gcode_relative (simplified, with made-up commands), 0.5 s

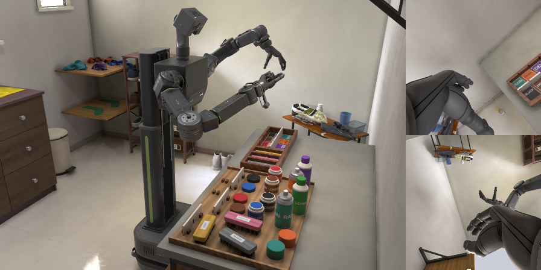R 539 -15 382, 74 44 50, -39 90 -22, 16, tips 12 25 104, 20 53 105, 5 54 105, -9 34 56, -18 32 50. L 429 332 345, 0 0 -100, -100 0 0, 81, tips 13 10 103, 18 -89 104, 3 -90 105, -11 -90 102, -24 -88 86. Base. Camera 841 -1594 734, -37 85 -37, 92 39 0

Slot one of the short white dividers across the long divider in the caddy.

T1 G91 G1 X1.0 Y-213.4 Z-115.4 A45.9 B66.2 C-5.2 S16.3
T2 G91 G1 X-0.2 Y-0.8 Z0.3
